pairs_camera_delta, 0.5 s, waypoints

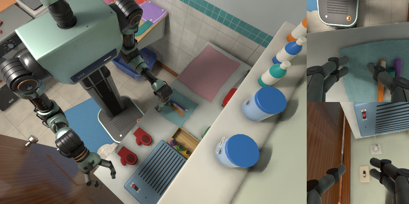R -202 332 752, 50 78 38, 76 -60 24, 45, tips 0 -32 145, 12 31 146, -12 30 146. L 64 32 1204, 0 37 93, 74 -62 24, 33, tips 0 26 146, 12 -25 147, -12 -25 147. Base. Camera 2033, 0 -37 -93

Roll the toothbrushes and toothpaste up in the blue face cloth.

R: position x=+0 y=+0 z=+0 grip=+1 thumb thumb_x=+0 thumb_y=+0 thumb_z=+0 index index_x=+0 index_y=+0 index_z=+0 middle middle_x=+0 middle_y=+1 middle_z=+0 | L: position x=-4 y=+8 z=+11 rotation rx=+0.2 ry=-2.6 rz=-6.1 grip=+7 thumb thumb_x=+0 thumb_y=+4 thumb_z=-1 index index_x=+0 index_y=-3 index_z=+0 middle middle_x=+0 middle_y=-3 middle_z=+0 | base forward=+0 left=+0 turn_left=+0.0
